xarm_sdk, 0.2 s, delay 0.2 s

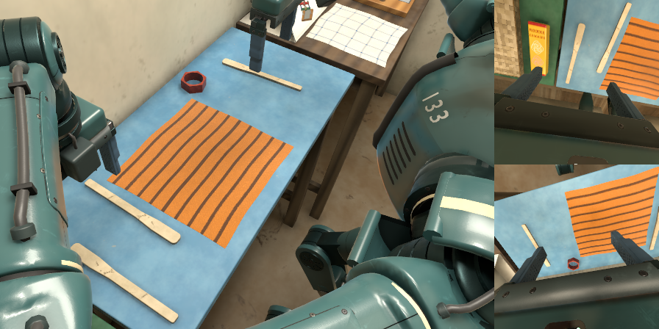R 399 -122 242, 0 0 -100, 0 100 0, 110. L 459 296 230, 0 0 -100, 0 -100 0, 110. Base. Camera 167 452 654, 25 -58 -77, -87 -49 8
right.set_servo_cartesian([399.3, -121.6, 242.3, -180.0, -0.1, 180.0])
right.set_gripper_position(850)
left.set_servo_cartesian([458.5, 295.6, 229.9, 180.0, 0.1, 0.0])
left.set_gripper_position(850)
base.move(0.0, 0.0, 0.0)

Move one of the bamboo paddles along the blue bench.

right.set_servo_cartesian([398.2, -122.2, 242.8, -180.0, 0.0, 180.0])
left.set_servo_cartesian([457.5, 294.9, 230.8, 180.0, 0.0, 0.0])
base.move(28.8, 14.9, 0.0)
